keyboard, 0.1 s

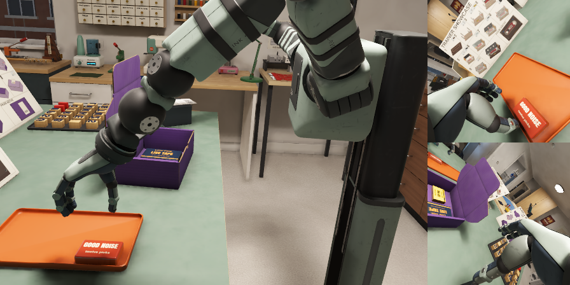R -94 203 1230, -22 97 -12, -84 -25 -49, 81, tips 13 -10 103, 18 88 105, 4 89 106, -11 90 102. L -193 334 545, 2 100 1, 100 -2 -3, 57, tips 13 -5 104, 18 -74 105, 4 -74 105, -11 -74 102. Base. Camera 442, 2 36 93, 100 -5 0

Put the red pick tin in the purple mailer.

L> d1 f5 z10 thumb 0 4 0 index 0 -3 0 middle 0 -3 0 ring 0 -3 0
